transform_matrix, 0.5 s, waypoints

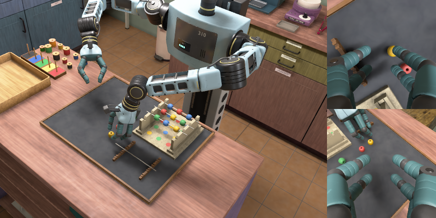R 488 -213 160, 50 61 -61, 77 -64 0, 33, tips 19 -25 131, 19 24 131, -19 24 131, -19 -24 131. L 566 -18 58, 25 -24 -94, -52 -85 8, 33, tips 19 25 131, 19 -24 131, -19 -24 131, -19 24 131. Base. Camera 1174 576 949, -62 -41 -67, -61 79 8
right matrix: 0.398 0.766 0.505 0.488 0.469 -0.643 0.606 -0.213 0.789 -0.005 -0.615 0.160; gripper: 0.033; thumb: 0.019 -0.025 0.131; index: 0.019 0.024 0.131; middle: -0.019 0.024 0.131; ring: -0.019 -0.024 0.131
left matrix: 0.816 -0.519 0.252 0.566 -0.468 -0.851 -0.237 -0.018 0.338 0.075 -0.938 0.058; gripper: 0.033; thumb: 0.019 0.025 0.131; index: 0.019 -0.024 0.131; middle: -0.019 -0.024 0.131; ring: -0.019 0.024 0.131
base: 0.000 0.000 0.000

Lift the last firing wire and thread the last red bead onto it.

right matrix: 0.400 0.765 0.504 0.488 0.468 -0.644 0.605 -0.213 0.788 -0.006 -0.616 0.160; index: 0.019 0.025 0.131; middle: -0.019 0.023 0.130; ring: -0.019 -0.023 0.130
left matrix: 0.961 0.110 0.253 0.565 0.138 -0.986 -0.094 0.036 0.239 0.126 -0.963 0.057; index: 0.019 -0.025 0.131; middle: -0.019 -0.024 0.130; ring: -0.019 0.024 0.130
